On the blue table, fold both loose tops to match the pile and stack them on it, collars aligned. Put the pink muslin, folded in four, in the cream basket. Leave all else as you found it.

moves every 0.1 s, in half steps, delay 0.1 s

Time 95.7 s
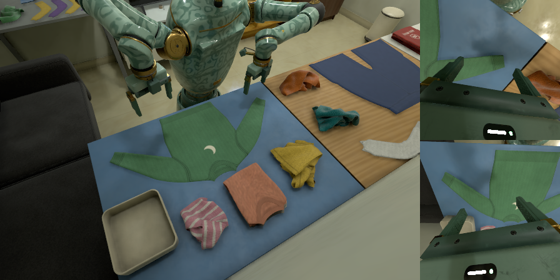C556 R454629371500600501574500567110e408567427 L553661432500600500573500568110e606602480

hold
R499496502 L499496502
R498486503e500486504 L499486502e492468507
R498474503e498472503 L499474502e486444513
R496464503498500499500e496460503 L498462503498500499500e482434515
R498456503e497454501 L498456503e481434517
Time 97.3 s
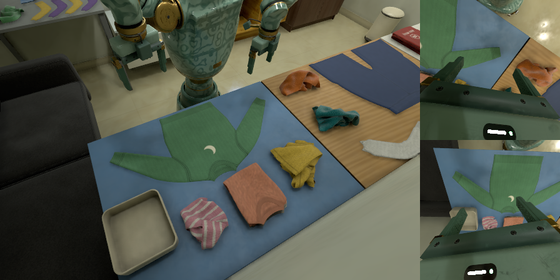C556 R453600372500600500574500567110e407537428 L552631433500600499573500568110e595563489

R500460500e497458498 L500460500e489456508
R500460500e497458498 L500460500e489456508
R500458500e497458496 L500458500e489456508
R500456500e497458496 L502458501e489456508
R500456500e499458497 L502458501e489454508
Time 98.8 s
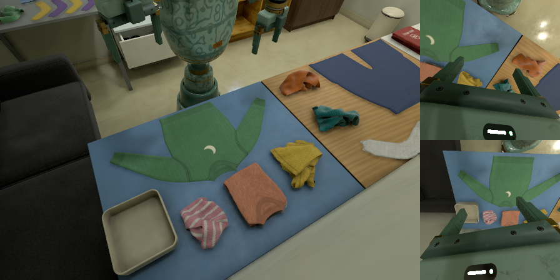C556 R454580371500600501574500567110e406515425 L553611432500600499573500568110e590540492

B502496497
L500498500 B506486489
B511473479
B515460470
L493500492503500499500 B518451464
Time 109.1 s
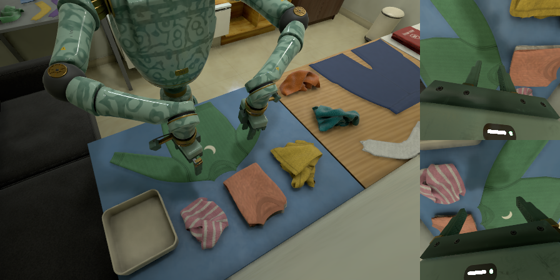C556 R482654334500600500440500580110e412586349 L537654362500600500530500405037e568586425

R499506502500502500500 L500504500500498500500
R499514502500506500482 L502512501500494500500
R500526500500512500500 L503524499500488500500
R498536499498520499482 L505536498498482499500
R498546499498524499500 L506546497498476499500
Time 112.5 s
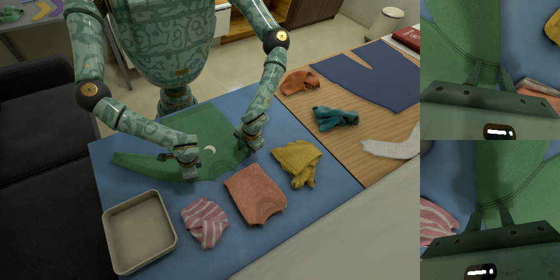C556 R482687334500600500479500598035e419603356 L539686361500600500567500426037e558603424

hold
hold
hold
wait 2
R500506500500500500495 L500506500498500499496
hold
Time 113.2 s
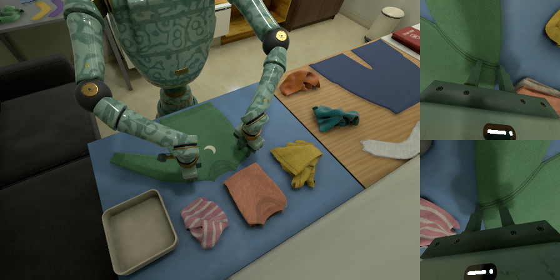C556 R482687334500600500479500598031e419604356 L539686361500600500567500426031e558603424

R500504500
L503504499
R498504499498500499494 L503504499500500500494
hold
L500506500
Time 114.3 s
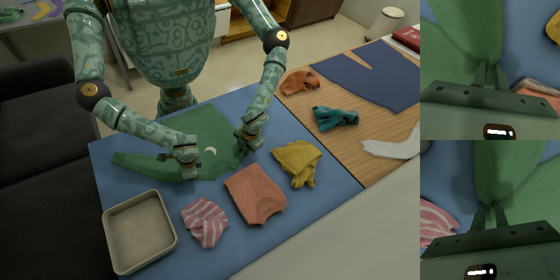C556 R482687334501600500478500598020e419604356 L539686361500600499567500426020e559603425

hold
L500504500500500500500
R500506500
R500506500498500499496 L500506500500500500495
R498504499
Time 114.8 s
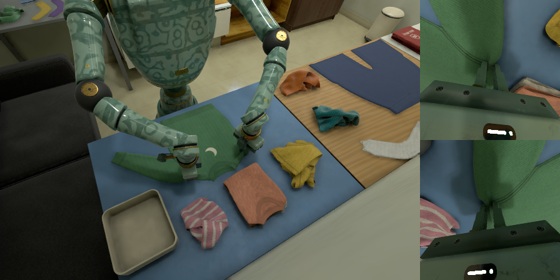C556 R482687334500600500478500598010e419604356 L539686361500600500567500426011e558603424

hold
hold
R498506499500500500496 L502504501500500500496
hold
R498506499499500502503 L503506499498500499503
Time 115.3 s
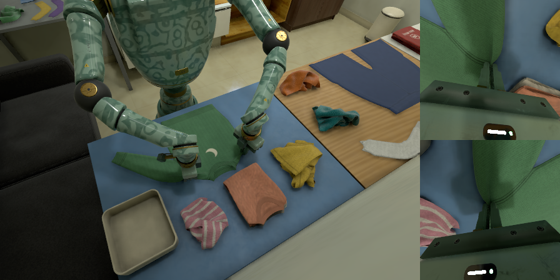C556 R482687334501600500478500598005e419604356 L539686361500600500567500426005e558603424

hold
R498504499500500500495 L502506501500500500495
hold
R500506500
hold
L502504501
hold
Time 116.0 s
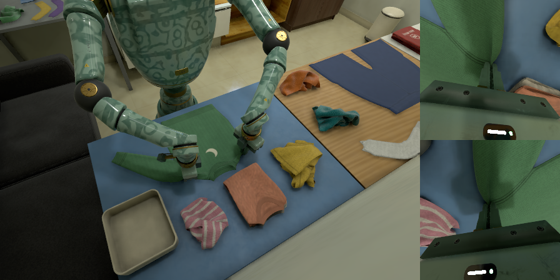C556 R482687334500600500478500598004e419604356 L539686361500600500567500426004e559603425

L502506501
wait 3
R498498499 L501498503501502498500
R497488501500498500500 L500490504501504498500
R498472503500494500500 L499474506500506500500
R498456508499490502500 L500458509500508500500
R497444510499488502500 L499444511501512498500
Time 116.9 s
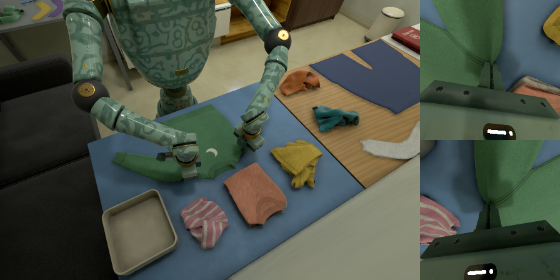C556 R482683334500600500475500597004e416601354 L539683362500600500565500424004e562601426

R498436508500486500500 L499438511501514498500
R499436506502486501500 L500438509500514500500
R502434505502486501500 L502436508502514501500
R503434506502488501500 L503436506503512499500
R504436505499490502500 L506436506501510498500
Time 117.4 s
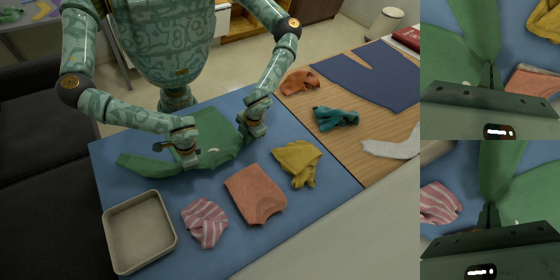C556 R482666336500600500464500593004e413592351 L539666364500600500555500416004e568592427

R505436503499490502500 L507436504500510500500
R507436504500492500500 L511436504500510500500
R511434504500492500500 L511434504500508500500
R512434502502492501500 L512434502501508498500
R512434502502492501500 L513436501501508498500
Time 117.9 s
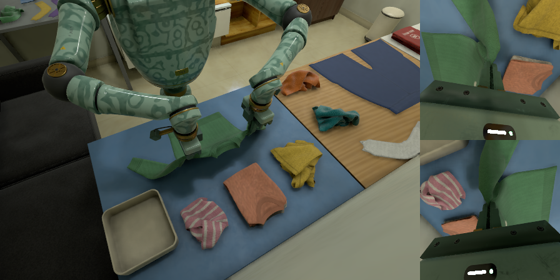C556 R484649337500600499456501590004e413583349 L541649365501600499548499412004e572582429

R513434501500492500500 L513436501502508501500
R513434501500492500500 L515436502502508501500
R513436501500492500500 L516436500500508500500
R513436498500490500500 L515434497501508498500
R513438498499490502500 L514436496501508498500
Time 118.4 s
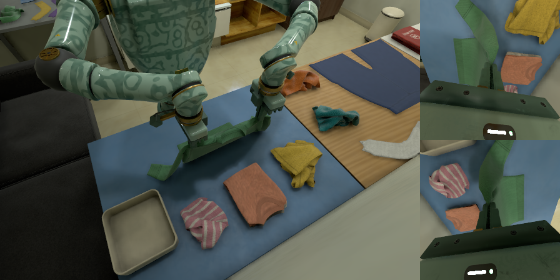C556 R488632337500600500450500587004e416573348 L545632365500600500541500409004e574573430

R512436495499492502500 L513436493500508500500
R513438493500494500500 L516438493500508500500
R515438490500494500500 L517440491501506498500
R516438488500494500500 L518438487501506498500
R518438487500494500500 L519440486500506500500
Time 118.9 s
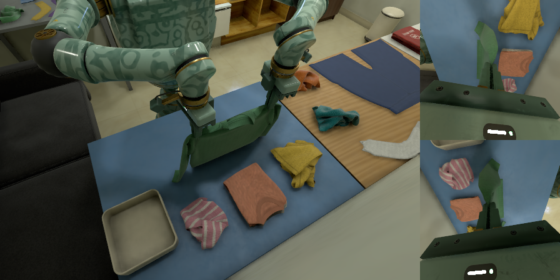C556 R492615334500600500444500583003e421564349 L549615362501600500535500406004e573564429

R519440486500494500500 L520440484500506500500
R518446485500494500500 L520446484500506500500
R515454485500494500500 L517454486499506497500
R510468490 L510468490
R506478494 L507478492
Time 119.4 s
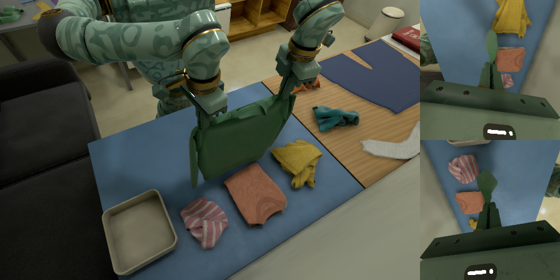C556 R496601330500600501440500580003e428557352 L554602358501600500530500405004e570557427

R502490497 L504490497500502500500
hold
L501500503500500500500
hold
L499498502
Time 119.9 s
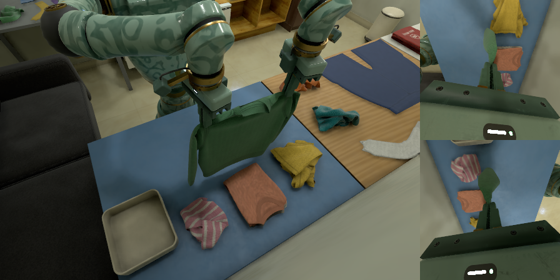C556 R497600329500600500440500580003e429556352 L555600358501600500530500404004e570557427

hold
R499498502
L499498502
hold
hold
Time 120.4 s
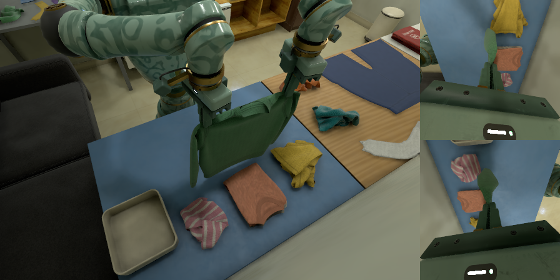C556 R497600330500600500440500580003e429556352 L555600358501600500530500404004e570556427

L499498502
hold
hold
hold
hold
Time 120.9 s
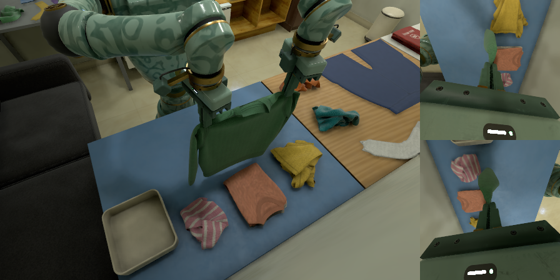C556 R497600330500600500440500580003e429556352 L554600358501600500530500404004e570556427

hold
hold
hold
hold
hold
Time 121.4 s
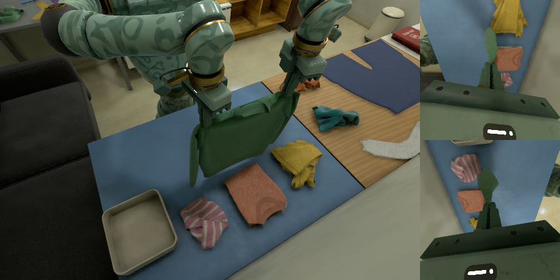C556 R497600330500600500440500580003e429556352 L554600358501600500530500404004e570556427

hold
hold
hold
hold
hold
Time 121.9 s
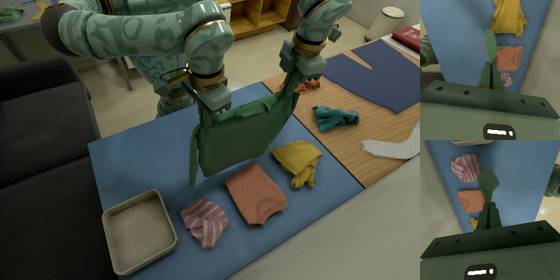C556 R497600330500600500440500580003e429556352 L554600358501600500530500404004e570556427

hold
hold
hold
hold
hold
